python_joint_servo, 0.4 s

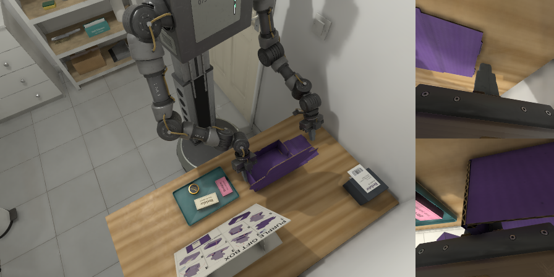R joints 22 16 -64 74 4 -64 66, 514 -147 762, 47 -13 -87, 14 99 -7, 13. L joints 11 5 -5 71 -11 -53 9, 562 253 770, 45 -5 -89, 13 99 1, 0. Torso joints 914. Base. Camera 778 -504 1851, -44 27 -86, 61 79 -6
right.servo_j([0.391, 0.271, -1.110, 1.284, 0.069, -1.111, 1.153])
right.gripper.move(0.013)
left.servo_j([0.189, 0.095, -0.091, 1.233, -0.200, -0.931, 0.155])
left.gripper.move(0.000)
torso.move(0.914)
base.move(0.000, 0.000, 0.000)

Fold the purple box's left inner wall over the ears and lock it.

right.servo_j([0.401, 0.264, -1.158, 1.254, 0.111, -1.100, 1.156])
right.gripper.move(0.011)
left.servo_j([0.194, 0.093, -0.090, 1.212, -0.203, -0.912, 0.151])
